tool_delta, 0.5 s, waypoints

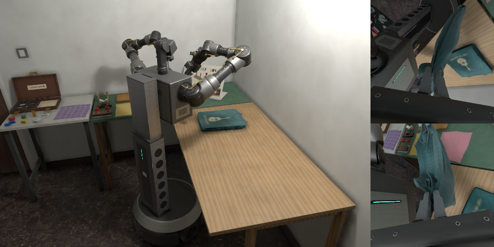R -21 649 1881, -55 78 29, 71 25 66, 8. L -152 651 2045, 16 79 -60, 81 25 54, 7. Base. Camera 1044, -2 48 88, 100 4 0

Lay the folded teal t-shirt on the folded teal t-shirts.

R500499500500500500501 L499499500500500500501 B530496339
